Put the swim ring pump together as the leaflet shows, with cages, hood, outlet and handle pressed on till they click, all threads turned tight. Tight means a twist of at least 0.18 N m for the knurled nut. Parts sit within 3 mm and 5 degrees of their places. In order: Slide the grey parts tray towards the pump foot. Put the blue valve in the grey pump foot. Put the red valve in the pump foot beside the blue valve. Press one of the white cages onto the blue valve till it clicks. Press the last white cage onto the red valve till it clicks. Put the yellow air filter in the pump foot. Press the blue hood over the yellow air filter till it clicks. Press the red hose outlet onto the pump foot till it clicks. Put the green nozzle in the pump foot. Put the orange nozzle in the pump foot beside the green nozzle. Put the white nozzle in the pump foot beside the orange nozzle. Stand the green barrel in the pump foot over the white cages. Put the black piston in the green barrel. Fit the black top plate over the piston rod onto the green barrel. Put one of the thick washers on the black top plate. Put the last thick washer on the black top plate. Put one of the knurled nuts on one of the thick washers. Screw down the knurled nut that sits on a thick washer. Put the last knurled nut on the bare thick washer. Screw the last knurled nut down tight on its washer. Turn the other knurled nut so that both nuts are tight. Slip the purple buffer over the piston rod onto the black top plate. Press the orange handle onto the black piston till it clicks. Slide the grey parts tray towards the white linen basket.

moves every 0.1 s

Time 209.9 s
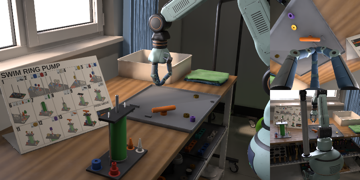C519 R524599571501600501401500514005t500490645i510505646m490505645e589495531

R464474469500492501500
R467477466500492500500
R468479462499492500500
R470481459499492500500
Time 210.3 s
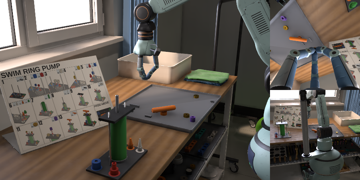C519 R509588556500600501400500502005t500490645i510505646m490505645e585496527

R473483457499492500500
R476485455499492501500
R477486453500492501500
R479488451500492500500
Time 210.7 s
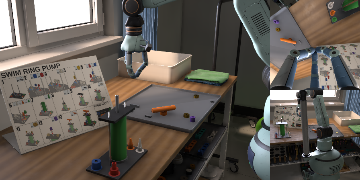C519 R498581536500600501401500490005t500490645i510505646m490505645e581498522

R481490450499492500500
R483492450499492500500
R484493449499491500500
R484494448499491500500
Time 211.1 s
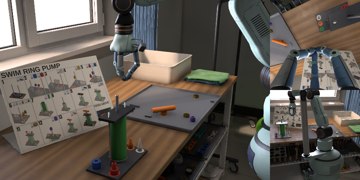C519 R490577514500600501403501477005t500490645i510505646m490505645e576501516

R485494449499492501500
R485494448499492501500
R485495447500492500500
R486498449500492500500
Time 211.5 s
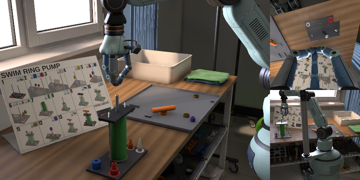C519 R483575491500600501406500465005t500490645i510505646m490505645e568506508

R489503452499492500500
R493508457499493500500
R497514469499495500500
R499519480499496501500
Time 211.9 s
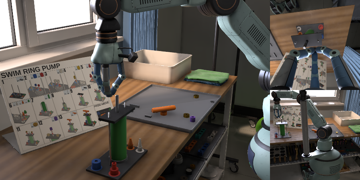C519 R480578472500600500410501456005t500490645i510505646m490505645e563513499

R500518490500497501500
R501514497500499500500
R500508500
R500503501
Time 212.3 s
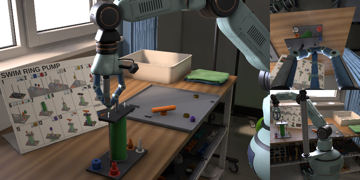C519 R480584470500600500411500454005t500490645i510505646m490505645e562513498

hold
hold
hold
R500501500
R500504499
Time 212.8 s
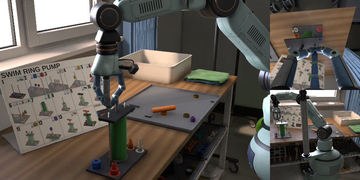C519 R480585470500600500411500454005t500490645i510505646m490505645e562513498

R500506499
R500506500499500501500
R500505500
R500505500
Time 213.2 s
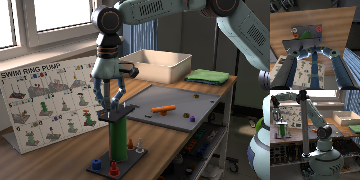C519 R480587470499600499411499454005t500490645i510505646m490505645e562513499

R500505500
R500504500
R500503500
R500505500
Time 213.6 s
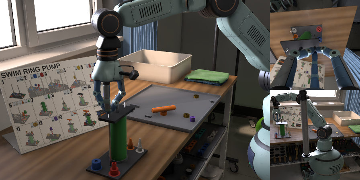C519 R480589470499600499411499454005t500490645i510505646m490505645e562513499

R500505500
R500505500
R500505500
R500505500
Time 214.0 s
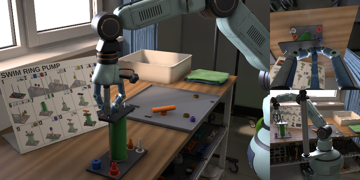C519 R480591470499600499411499454005t500490645i510505646m490505645e562514499

R500504500
R500505500
hold
hold
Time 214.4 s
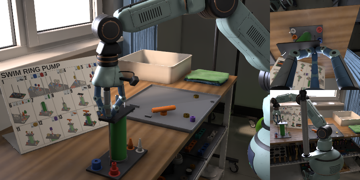C519 R480593470499600499411499454005t500490645i510505646m490505645e561514499

hold
Rt500509495m514493492
Rt500503497i493497495m508497495
Rt500494500i502502499m498502499
Rt500490501i508506501m493505501
Rt500489502i509506502m492506502
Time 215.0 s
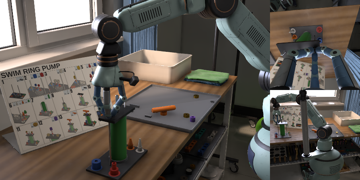C519 R480593470499600499411499454011t500486645i511506645m488506645e561514499

Rt500493502i507505502
Rt500498501i503502501m497502501
hold
hold
hold
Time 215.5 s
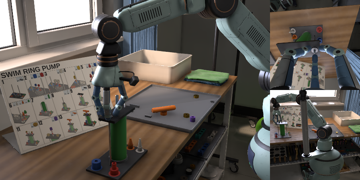C519 R480593470499600499411499454025t500480647i518510647m482510647e561514499

R500491500
R502480500
R512473501
R525471503500499500500
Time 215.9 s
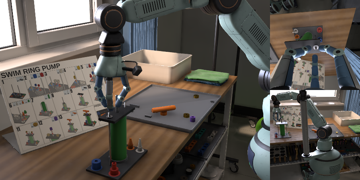C519 R484584470499600499411499454025t500480647i518510647m482510647e564511499

R538475508
R546483514
R545496524
R543506533500499499500
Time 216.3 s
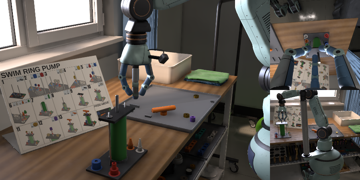C519 R502579478498600499412498453025t500480647i518510647m482510647e581498507

R538512537
R535514539
R533516541501499499500
R531518541
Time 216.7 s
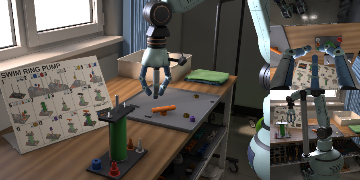C519 R518586496499600499413499451025t500480647i518510647m482510647e596491514

R530519541
R530519542
R529518543
R529517543501499500500
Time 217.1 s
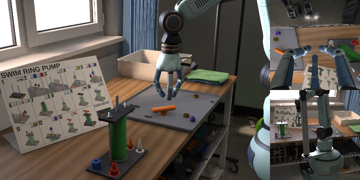C519 R531594514499600499413499451025t500480647i518510647m482510647e605488518

R530516543
R530515544
R529513544501499499500
R529512544
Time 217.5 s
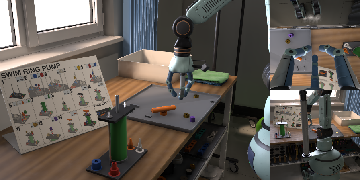C519 R544600534499600499414499450025t500480647i518510647m482510647e612486518

R529510544
R530508545501499500500
R530507544
R530506545
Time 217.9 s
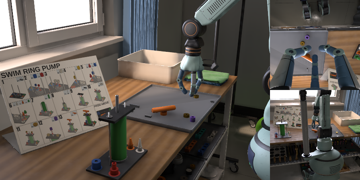C519 R557604553499600499414498449025t500480647i518510647m482510647e614486516

R529504546501499499500
R530503547
R530502546
R530502546
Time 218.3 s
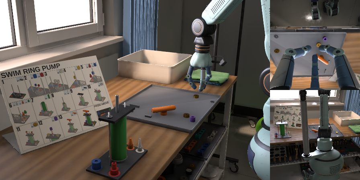C519 R570605573499600499414499448025t500480647i518510647m482510647e610487518

R529504547501499499500
R529506547
R528508547
R527511547
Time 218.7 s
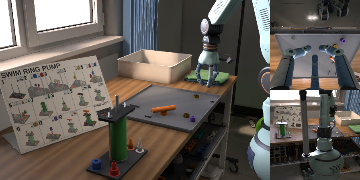C519 R583608593499600499415499447025t500480647i518510647m482510647e605489528

R526517546501499499500
R524522544
R519527538
R514531531501499500500
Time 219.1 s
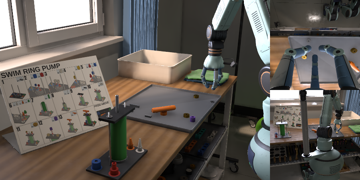C519 R593618611500600499416499446025t500480647i518510647m482510647e603495546

R509532520
R505529511
R501522505
R500515502
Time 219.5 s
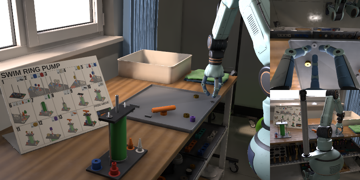C519 R595629615500600499416499446025t500480647i518510647m482510647e601501558

R500508501
R500503500
hold
R499500500
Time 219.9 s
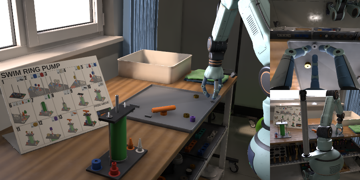C519 R595631615500600500416500446025t500480647i518510647m482510647e601502559

hold
hold
hold
R501505500
R501511500
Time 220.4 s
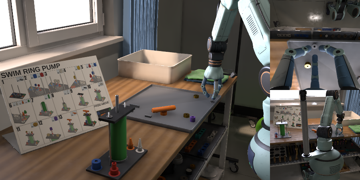C519 R595632615500600500416500446025t500480647i518510647m482510647e600502559

R501512500
R500510499
R500508499
R500506500
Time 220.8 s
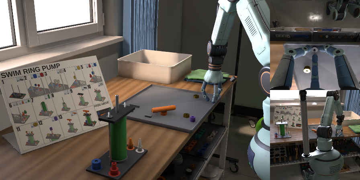C519 R595636615500600500416500446025t500480647i518510647m482510647e600504562

R500504500
hold
hold
Rt500505500i496497500m504498500
hold
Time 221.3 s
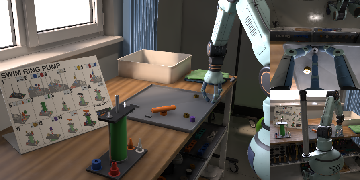C519 R595636615500600500416500446021t500482647i516510647m484509647e600505562

R500503500500500500500t500505500i496497500m504498500
Rt500505500i496497500m504498500
Rt500505500i496498500m504498500
Rt500505500i496498500m504498500
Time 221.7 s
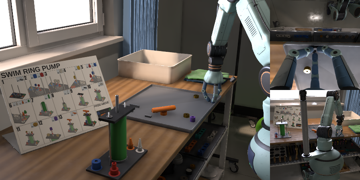C519 R595636615500600500416500446012t500487647i512507647m488507647e600505562

Rt500501499i499499499m501499499
Rt500505497i493496496m507496496
hold
Ri493496497
Rm506496497
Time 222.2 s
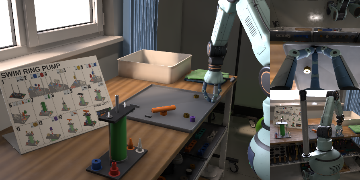C519 R595636615500600500416500446006t500491645i511505645m490506645e600505562

Rt500503499i493497497m506496497
Rt500504498i492496496m507496496
R500498500t500505498i491496495m509495496
R499490500i490495495m510495495
R489482502t500507497i489494494m511494494
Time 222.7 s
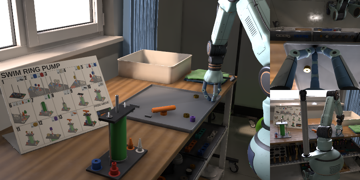C519 R595635615500600500416500446005t500491645i510505645m490505645e600504561

R474480504i488494493m512494493
R461481503t500508495i487493492m513493492
R454483499t500509495i486493492m514493492
R451483492t500510494i486492491m514492491
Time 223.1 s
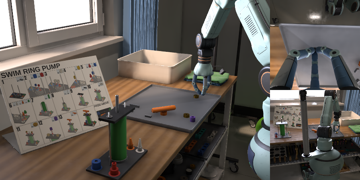C519 R580626616500600500416500446005t500490645i510505645m490505646e596502556

R453483484
R454482479
R455481476
R456481474
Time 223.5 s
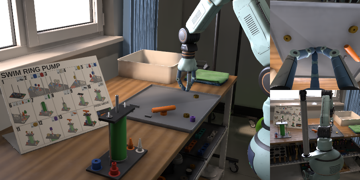C519 R559618607500600501416500446005t500490645i510505646m490505646e591500548

R458481473
R459481472
R460481470
R461481468
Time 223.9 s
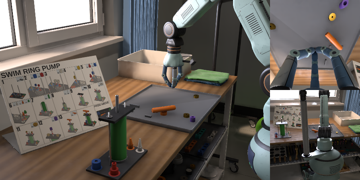C519 R541610595500600501416500446005t500490645i510505646m490505646e589498541

R463481466
R466480465
R468480462
R471480460
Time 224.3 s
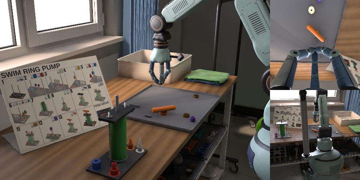C519 R526601579500600501416500446005t500490645i510505646m490505646e588497534

R474480458
R476480457
R479480455
R481481454
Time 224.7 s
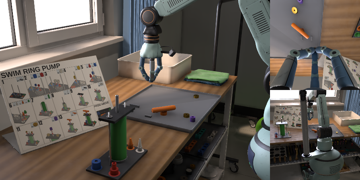C519 R515592560500600501416500446005t500490645i510505646m490505646e589495527

R484481453
R486481452
R487481451
R488482451
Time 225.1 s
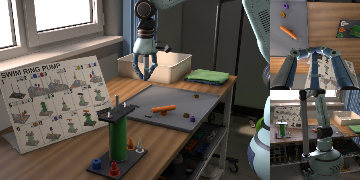C519 R509584539499600501416500446005t500490645i510505646m490505646e590493522

R488482451499500499500
R487483452
R486485452
R485488451
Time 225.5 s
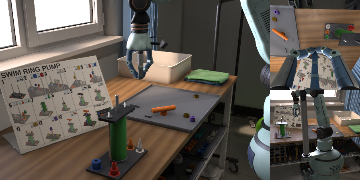C519 R503576517500600501416501446005t500490645i510505646m490505646e588494518

R484490449
R482497453
R480507460
R481516470
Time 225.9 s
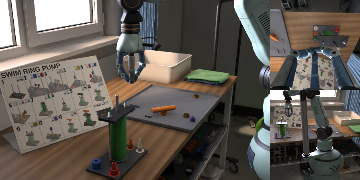C519 R496575497500600500416501446005t500490645i510505646m490505646e580498512

R487521480
R493520489
R498516496
R499510499
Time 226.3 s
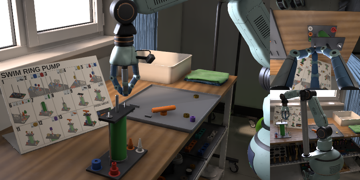C519 R492583491500600500416500446005t500490645i510505646m490505646e575502509

R500505500
hold
hold
hold
hold
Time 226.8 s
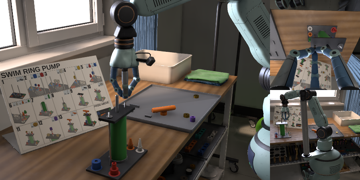C519 R492585491500600500416500446005t500490645i510505646m490505646e574502509

R500502501
R500504501
R500505500500500501500
R499506500
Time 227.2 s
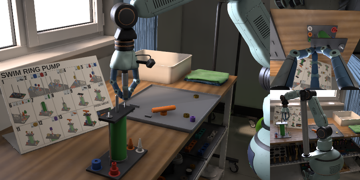C519 R492586491500600500416499446005t500490645i510505646m490505646e574502510

R499505500
R500505500
R500504500
R500504500
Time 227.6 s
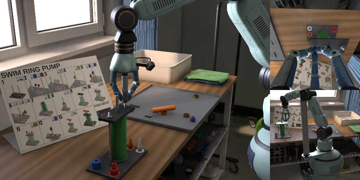C519 R491588491499600500416499446005t500490645i510505646m490505646e574502509

R500504500
R500505500
R500505500
R500505500
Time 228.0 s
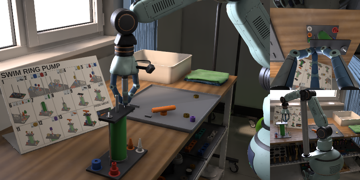C519 R492590491499600500416499446005t500490645i510505646m490505646e573502509

R500504500
R500504500
R500505500
R499505500
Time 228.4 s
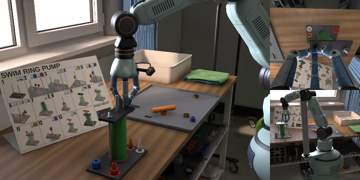C519 R492592491499600500416499446005t500490645i510505646m490505646e573503509

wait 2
R500500500
Ri486493491m514493491
Rt500506497i490495494m510495494
Rt500497499i499501498m501501498
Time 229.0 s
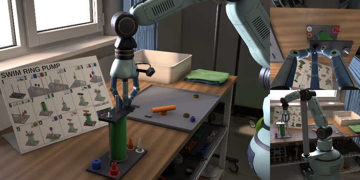C519 R492593491499600500416499446005t500490645i510505646m490505645e573503509

Rt500490501i507505501m494505501
Rt500489501i508506501m492506501
Ri508505502
Rt500497501
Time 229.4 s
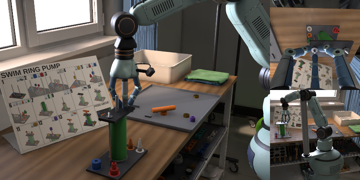C519 R491593491499600500416499446024t500479646i517510646m483510646e573503509

hold
hold
hold
R500491500
R501481502
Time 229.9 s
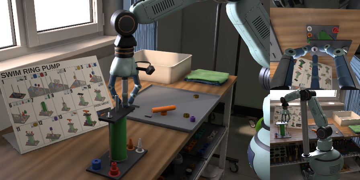C519 R491590491499600500416499446026t500479647i518510647m482511646e573503509

R508475510501501500500
R516476520501503500500
R526486531500505500500
R532499537500505500500
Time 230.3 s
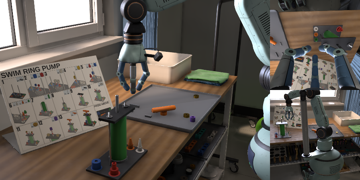C519 R500583502499600500413499451026t500479647i518510647m482511646e582497513

R534508539500505499500
R533513538500505499500
R532516538500505499500
R532518538500505500500
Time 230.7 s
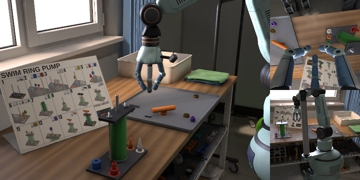C519 R514589519499600499410499457026t500479647i518510647m482511646e594492518

R532520538501505500500
R532520538501505499500
R531521537501505499500
R531522537500505499500
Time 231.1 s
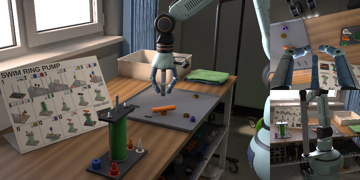C519 R527597533499600500407499463026t500479647i518510647m482511646e601489520

R531522537500505500500
R530522537501505500500
R530523537501505499500
R530524537501505499500
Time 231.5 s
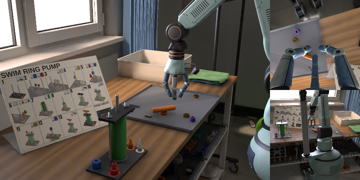C519 R542608552500600499404499471026t500479647i518510647m482511646e602489522

R529525537501505500500
R528525535501504500500
R526526532501504499500
R521527527501504499500
